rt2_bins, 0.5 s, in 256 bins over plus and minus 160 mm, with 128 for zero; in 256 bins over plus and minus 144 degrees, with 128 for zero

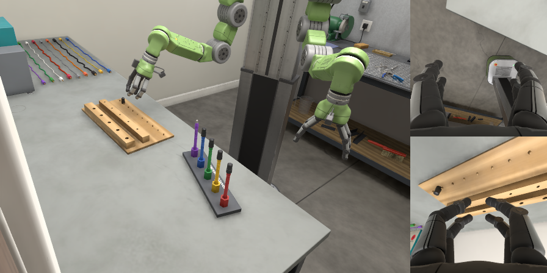R 452 -395 120, 36 -28 -89, 62 78 0, 25, tips 18 -21 147, 18 21 146, -18 21 146, -18 -20 146. L 451 376 179, 0 0 -100, 0 -100 0, 126, tips 18 74 147, 18 -74 147, -18 -74 147, -18 74 147. Base. Camera 1311 424 670, -74 -39 -54, -51 86 8

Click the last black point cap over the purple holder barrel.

0 101 50 104 129 129 125 204 128 128 128 128 128 128 128 128 128 128 128 128 128 128 128 128 128 128 0 128 128 128 128 128 128 128 128 128 128 128 128 128 128 128
